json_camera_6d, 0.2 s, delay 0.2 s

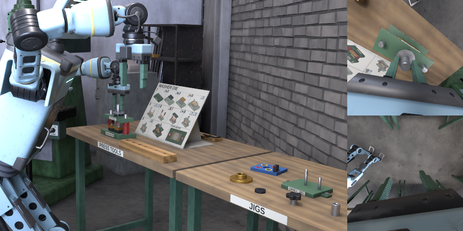R -124 -99 1443, -2 99 16, 77 12 -63, 74. L -282 -42 2391, -3 99 17, -84 -12 53, 33. Base. Camera 514, 2 -99 -17
{"right": {"position": [-0.124, -0.099, 1.443], "rotation": [0.641, -0.106, 0.760, 0.767, 0.120, -0.630], "gripper": 0.074}, "left": {"position": [-0.282, -0.042, 2.391], "rotation": [-0.545, 0.126, -0.829, -0.838, -0.117, 0.533], "gripper": 0.033}, "base": [0.000, 0.000, 0.000]}

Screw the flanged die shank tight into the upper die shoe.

{"right": {"position": [-0.125, -0.100, 1.443], "rotation": [0.641, -0.108, 0.760, 0.767, 0.119, -0.630], "gripper": 0.074}, "left": {"position": [-0.282, -0.042, 2.391], "rotation": [0.378, 0.171, -0.910, -0.925, 0.038, -0.377], "gripper": 0.033}, "base": [0.000, 0.000, 0.000]}
